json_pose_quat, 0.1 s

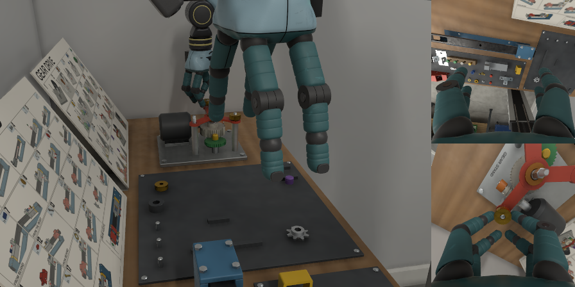R 336 -562 960, 0 0 -100, 86 51 0, 22, tips 18 -20 131, 19 19 131, -19 10 129, -19 -10 129. L 489 163 1156, 0 0 -100, 0 -100 0, 112, tips 19 66 131, 19 -66 131, -19 -66 131, -19 66 131. Base. Camera 627 473 1286, -28 -88 -39, -95 31 -2
{"right": {"position": [0.336, -0.562, 0.960], "rotation": [0.001, -0.495, -0.869, 0.000], "gripper": 0.022, "thumb": [0.018, -0.020, 0.131], "index": [0.019, 0.019, 0.131], "middle": [-0.019, 0.010, 0.129], "ring": [-0.019, -0.010, 0.129]}, "left": {"position": [0.489, 0.163, 1.156], "rotation": [0.000, -1.000, 0.000, 0.001], "gripper": 0.112, "thumb": [0.019, 0.066, 0.131], "index": [0.019, -0.066, 0.131], "middle": [-0.019, -0.066, 0.131], "ring": [-0.019, 0.066, 0.131]}, "base": [0.000, 0.000, 0.000]}

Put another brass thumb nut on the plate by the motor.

{"right": {"position": [0.325, -0.564, 0.958], "rotation": [0.001, -0.739, -0.673, 0.000], "gripper": 0.008, "thumb": [0.018, -0.015, 0.130], "index": [0.019, 0.014, 0.130], "middle": [-0.019, 0.014, 0.130], "ring": [-0.019, -0.013, 0.130]}}
